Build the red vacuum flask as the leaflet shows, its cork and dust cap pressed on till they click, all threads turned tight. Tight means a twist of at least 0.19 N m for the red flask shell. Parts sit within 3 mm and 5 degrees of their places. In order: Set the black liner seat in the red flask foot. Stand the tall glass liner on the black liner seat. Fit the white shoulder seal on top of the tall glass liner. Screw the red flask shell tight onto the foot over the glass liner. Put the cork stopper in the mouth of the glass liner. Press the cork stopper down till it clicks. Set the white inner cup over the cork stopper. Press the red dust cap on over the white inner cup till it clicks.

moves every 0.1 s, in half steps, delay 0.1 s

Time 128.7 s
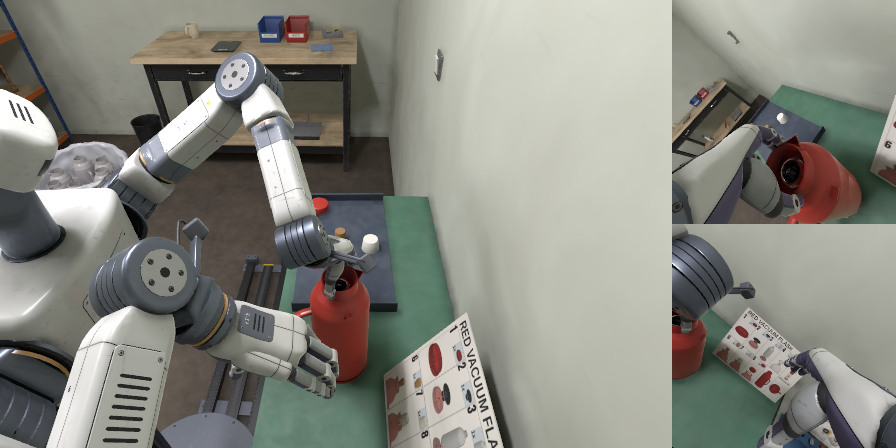C540 R479621313500600500600500506096t515488623i521606624m504606625r487607622l472604602e449600233 L497657381500600500461500408067t515492624i524411625m506409625r490460563l479461557e457574426

L502500501500502500500r500500497l500500498
L502506501500520500500l500500498
L500512503500544500500r500499497l500500498
L500516503500570500500
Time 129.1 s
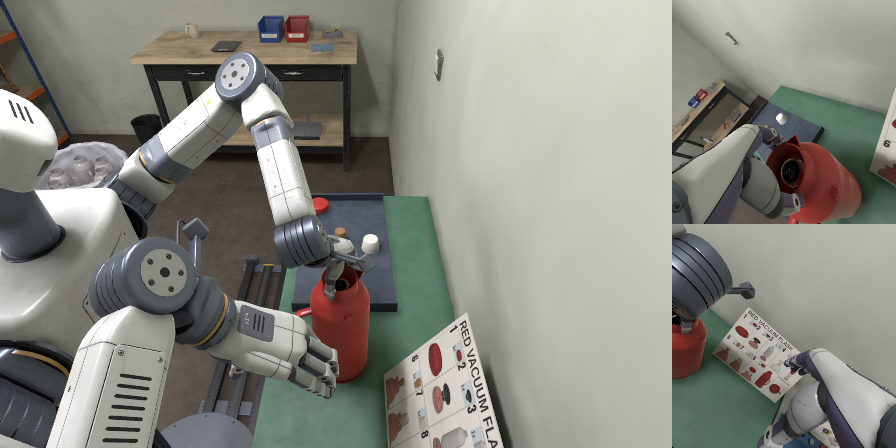C540 R479621313500600500600500506096t515488623i521606624m504606625r487607622l472604602e449600233 L497658382500600500457500410067t515492624i524411625m506409625r490460559l479460554e457574427

L499518504500590500500l500499498
L499516504500604500500r499499498
L499516504500608500500
L499518504502608501500
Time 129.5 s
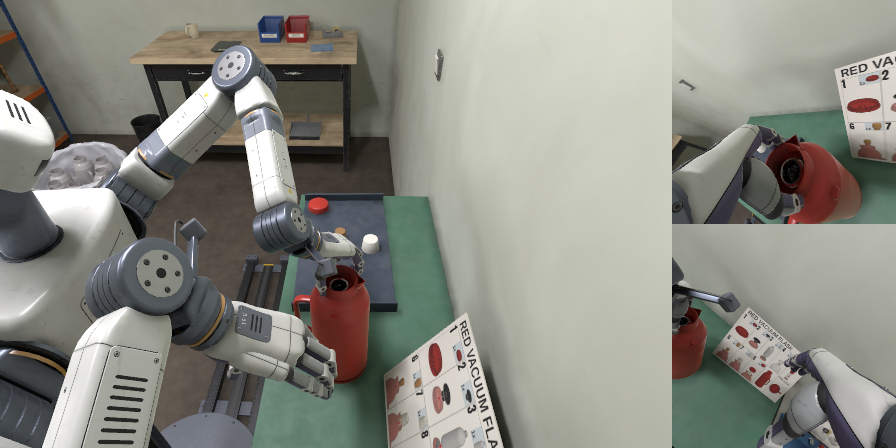C540 R478621313500600500600500506096t515488623i521606624m504606625r487607622l472604602e449600232 L497658382500600500416500446067t515492624i524411625m506410625r490459557l479460552e452575440

L499518504502606501500i499518499r500498499l500499499
L499518504502608501500
L499520504499606502500
L501520506499608502500
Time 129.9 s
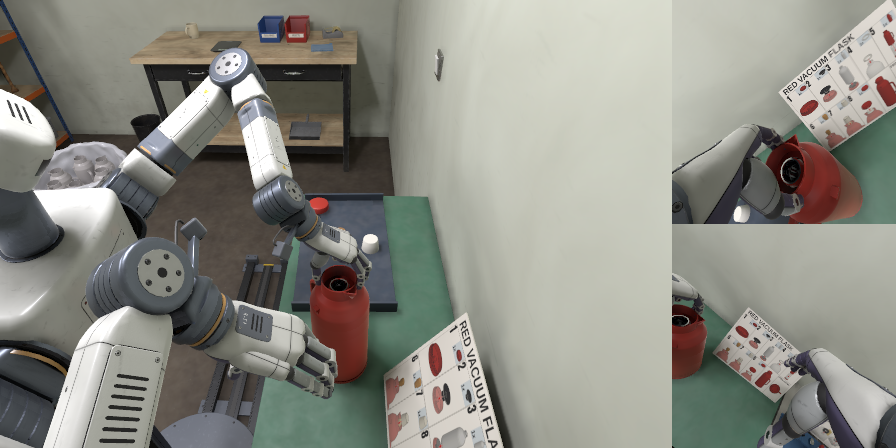C540 R478621313500600500600500506096t515488623i521606624m504606625r487607622l472604602e449600232 L497658382500600500401500514067t515492624i524411625m506409625r490457556l478459551e444582459

L499520504498604503500
L500518503496600505500
L502520504496600505500
L503522505500612500500
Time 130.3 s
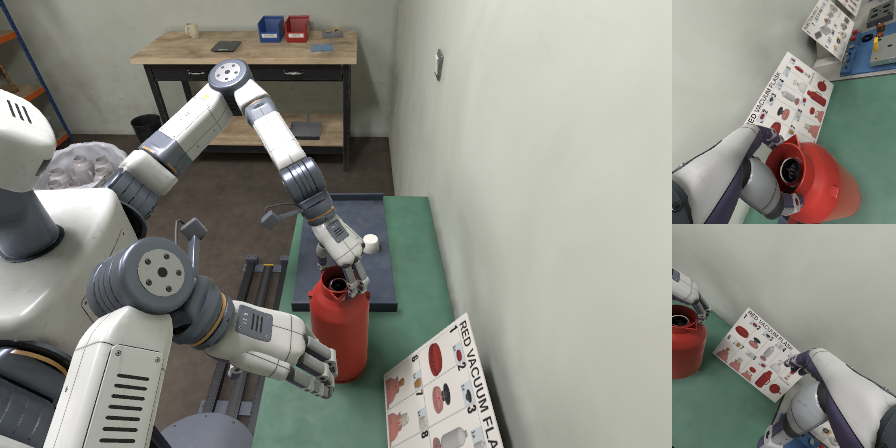C540 R478621313500600500600500505096t515488623i521606624m504606625r487607622l472604602e449600232 L497658382499600500432500573067t515492624i524410625m506409625r490457556l478458550e439591469

L502522507502616497500
L502520504501614498500
L502522504500608503500
L503522502500608503500
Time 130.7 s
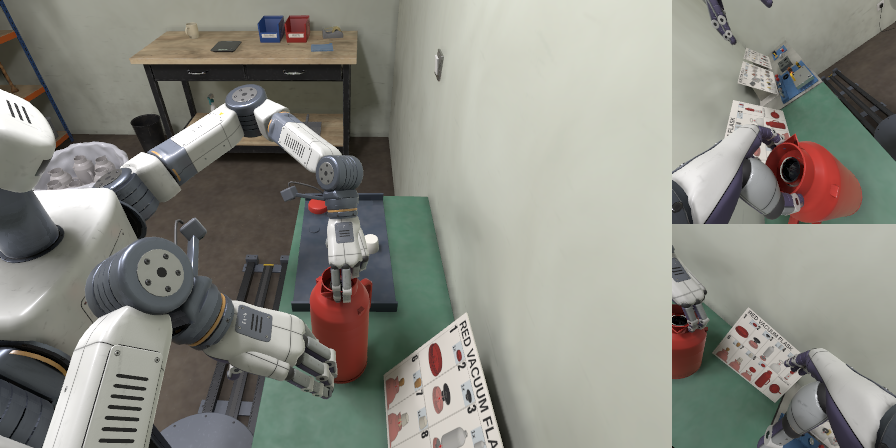C540 R478621313500600500600500505096t515488623i521606624m504606625r487607622l472604602e449600233 L497658383501600501499499600067t516492624i524410625m506409625r490457556l478458550e447606468

L503522502500610503500
L503520502500600503500
L503520502502582501500
L502522504502568501500
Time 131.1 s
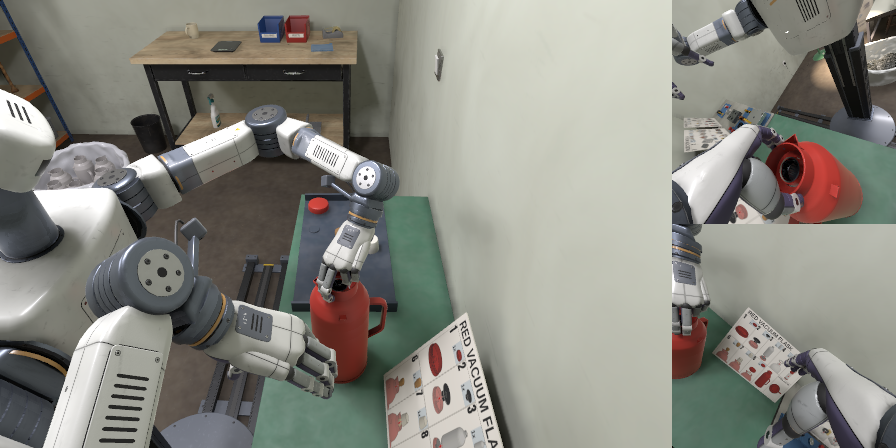C540 R478621313500600500600500505096t515488623i521606624m504606625r487607622l472604602e449600233 L498659382501600499563500577067t516492624i523410625m506409625r490457556l478458550e459612456

L502520504502562501500
L502520504502554501500
L503502502500500500500
hold
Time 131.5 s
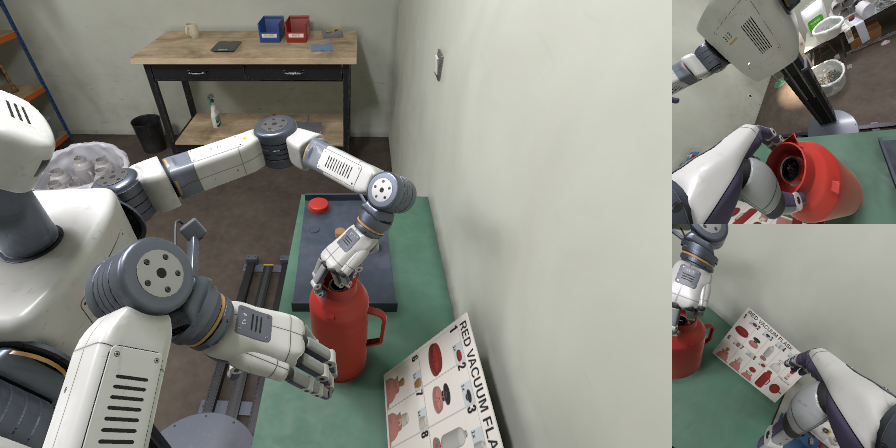C540 R478621313500600500600500506096t515488623i521606624m504606625r487607622l472604602e449600233 L498659382501600499589499546067t519492624i523410625m505410624r490457556l478458550e465613446

hold
Lt503465494
hold
Lt504466494i499517500m499518498
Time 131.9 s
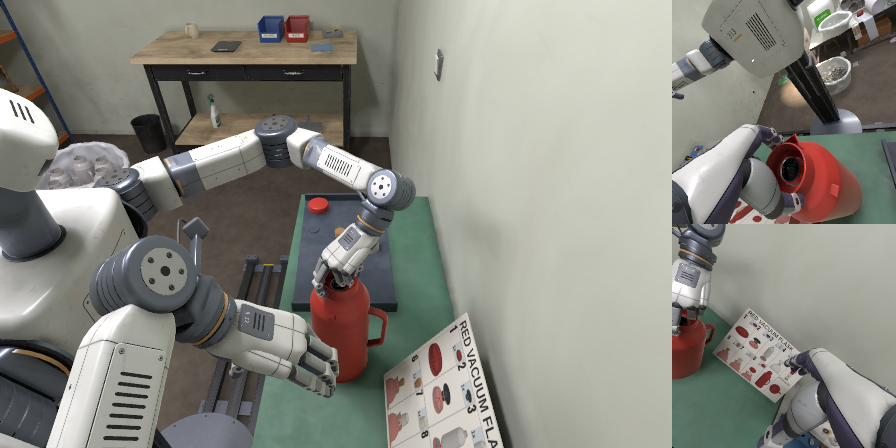C540 R479621313500600500600500506096t515488623i521606624m504606625r487607622l472604602e449600233 L498658382501600499585500553067t516492624i524410625m506409625r490457556l478458550e464614449

Lt501483499i499508501m500509500
Lt499500500i500499500m500499500
Lt500502500i500498500m500498500
Lt500504500i500496500m500496500
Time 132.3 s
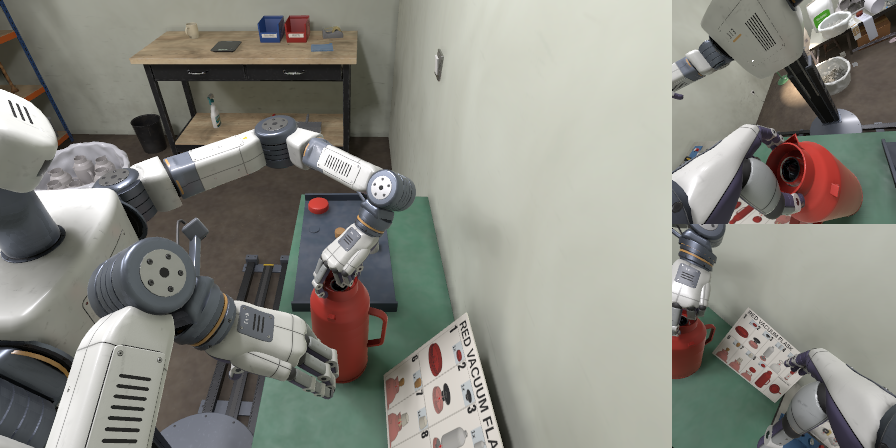C540 R479621313500600500600500506096t515488623i521606624m504606625r487607622l472604602e449600233 L498658382501600499585499553069t516493624i523409625m506408625r490457556l478458550e464614448

L502482501t500514499i500490500m500490500r500502502l500501502e497484500
L500446503t499511500i500492500r500501504l501502505e497468498
L499426520500490500500t499506500i500499500m500497500r500502507l500501504e487462513
L497432546500474500500t499499500i500505500m500505500l501501506
